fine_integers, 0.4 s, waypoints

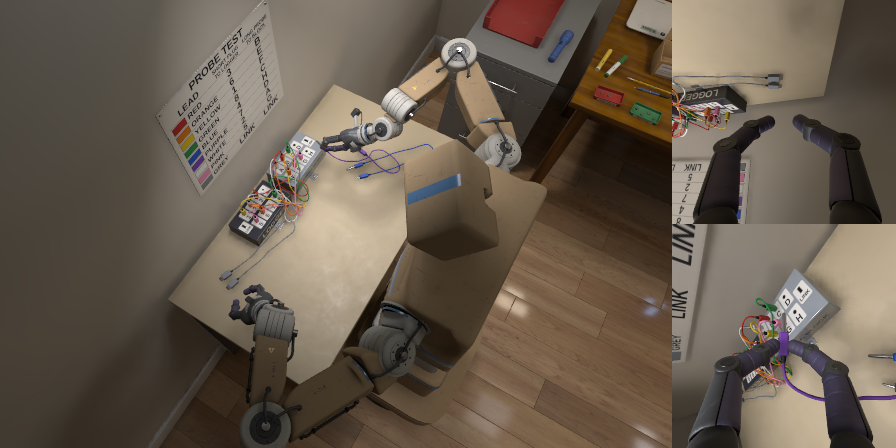R 497 -208 145, 72 24 -65, -46 -53 -71, 7, tips 0 -12 145, 0 11 146. L 427 319 165, 67 -12 -73, 17 98 -1, 20, tips 0 18 146, 0 -18 147. Base. Camera 3 495 1389, 24 -36 -90, -85 -53 -2
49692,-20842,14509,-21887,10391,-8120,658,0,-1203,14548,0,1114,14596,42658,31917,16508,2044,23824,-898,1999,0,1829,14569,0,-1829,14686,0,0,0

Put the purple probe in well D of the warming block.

51676,-21151,16408,-18434,14614,-5858,0,0,-81,14083,0,-586,13837,42657,31871,16525,2055,23825,-877,1953,0,1781,14566,0,-1820,14691,1,-15,-6
